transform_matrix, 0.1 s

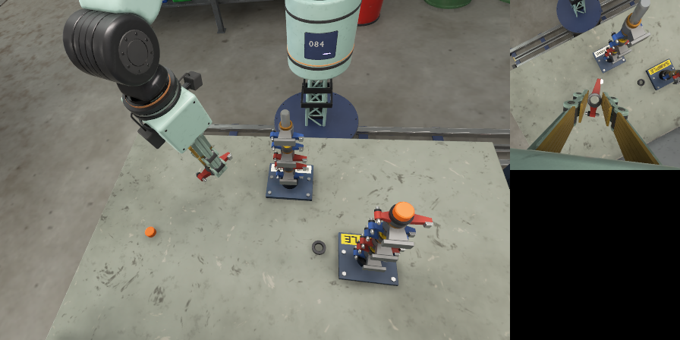R 821 -246 305, -12 9 -99, 58 81 0, 34. Camera 1156 -19 837, -51 -19 -84, -14 98 -14
matrix: -0.805 0.580 -0.124 0.821 0.574 0.815 0.085 -0.246 0.151 -0.003 -0.989 0.305; gripper: 0.034

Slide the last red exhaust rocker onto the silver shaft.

matrix: -0.659 0.743 -0.118 0.797 0.732 0.669 0.130 -0.207 0.175 0.000 -0.985 0.344; gripper: 0.001
